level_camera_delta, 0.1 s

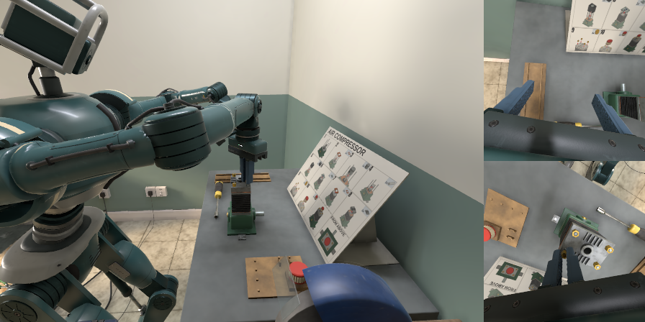R 12 314 634, 0 100 0, -66 -1 75, 9. L 11 284 909, 50 87 -6, -13 0 -99, 98. Base. Camera 497, 0 38 93, 100 1 0

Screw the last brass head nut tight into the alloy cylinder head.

R500506501500500500498 L500500500
